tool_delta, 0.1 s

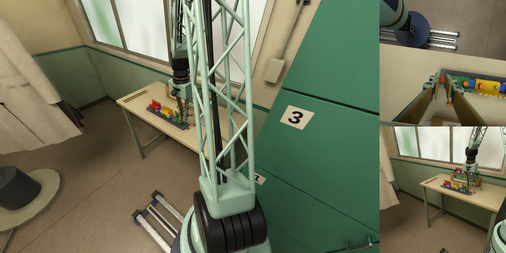R -39 566 704, 2 100 -1, -79 2 62, 18. Base. Camera 665, 0 68 74, 100 0 0

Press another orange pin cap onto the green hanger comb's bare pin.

R490526508498501500491 B500500500
